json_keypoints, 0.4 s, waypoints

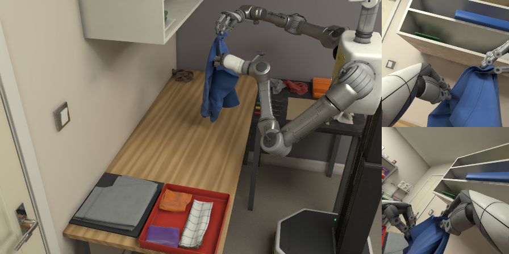R 666 -141 599, 38 66 -65, 32 56 76, 0, tips 17 42 134, 27 56 136, 2 53 135, -11 44 128. L 657 -47 497, 67 -65 -36, -72 -46 -52, 0, tips 18 -46 135, 27 -56 136, 8 -53 134, -11 -51 132. Base. Camera 378 1663 1195, 20 -83 -53, -97 -24 0
{"right": {"points": [620.1, -220.1, 676.3, 662.7, -146.6, 591.0, 669.2, -135.4, 606.2], "thumb": [17.1, 41.8, 134.2], "index": [26.5, 56.0, 136.3], "middle": [2.1, 53.1, 134.8], "ring": [-10.9, 44.4, 127.5]}, "left": {"points": [576.6, 30.9, 540.1, 649.9, -51.7, 492.1, 664.3, -42.5, 502.5], "thumb": [17.6, -45.7, 135.2], "index": [26.7, -56.0, 136.3], "middle": [7.9, -52.8, 134.4], "ring": [-11.4, -51.2, 131.5]}, "base": [0.0, 0.0, 0.000]}

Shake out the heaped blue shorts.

{"right": {"points": [620.9, -219.6, 674.6, 662.8, -145.8, 589.3, 669.2, -134.5, 604.5], "thumb": [23.0, 84.4, 109.4], "index": [18.0, 27.9, 121.3], "middle": [5.8, 41.1, 128.0], "ring": [-10.6, 46.5, 128.7]}, "left": {"points": [567.6, 44.4, 563.4, 643.0, -31.8, 508.6, 656.6, -25.0, 521.5], "thumb": [24.5, -91.8, 108.3], "index": [17.7, -28.7, 122.0], "middle": [5.7, -41.5, 128.0], "ring": [-11.4, -50.9, 130.8]}, "base": [0.0, -0.2, 0.000]}
